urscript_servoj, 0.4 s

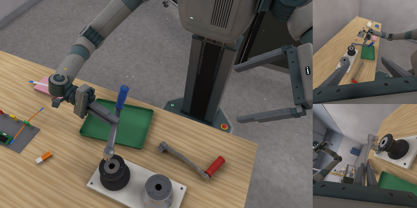R joints 26 39 -26 92 -61 70 -1, 583 -149 171, 4 98 -21, 27 -22 -94, 12. L joints 57 54 -19 121 -68 90 6, 494 211 444, 12 -74 -66, -88 -39 28, 128. Torso joints 771. Camera 935 207 905, -53 -29 -80, -47 88 0
servoj([0.4603, 0.6879, -0.4531, 1.5971, -1.0724, 1.2142, -0.0169]) # right
rq_move(232) # right
servoj([1.0009, 0.9440, -0.3369, 2.1152, -1.1788, 1.5622, 0.1037]) # left
rq_move(0) # left
set_torso([0.771])

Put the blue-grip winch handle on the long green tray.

servoj([0.4947, 0.7459, -0.4853, 1.6649, -1.2222, 1.2621, -0.2167]) # right
rq_move(255) # right
